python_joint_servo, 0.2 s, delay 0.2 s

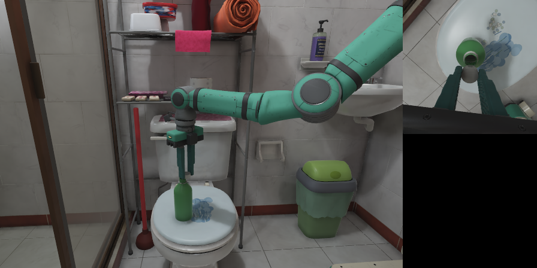R joints -2 39 45 62 -26 -92 -165, 680 -228 196, 0 0 -100, -78 -62 0, 30. Camera 687 535 572, -8 -96 -29, -100 8 0
arm.servo_j([-0.043, 0.682, 0.778, 1.083, -0.462, -1.604, -2.871])
arm.gripper.move(0.030)

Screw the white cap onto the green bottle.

arm.servo_j([0.025, 0.731, 0.757, 0.956, -0.480, -1.540, -2.874])
arm.gripper.move(0.000)
